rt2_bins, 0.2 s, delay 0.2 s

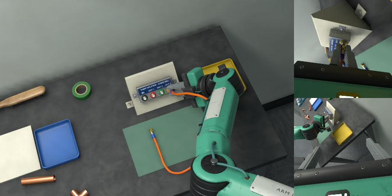R 468 -376 270, 63 48 -61, 30 -88 -38, 110. L 731 -62 70, 82 10 -56, -54 46 -71, 11. Camera 335 596 1385, 30 -40 -87, -89 -45 -11

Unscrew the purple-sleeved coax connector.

0 128 128 128 128 128 128 0 129 128 129 96 170 178 255
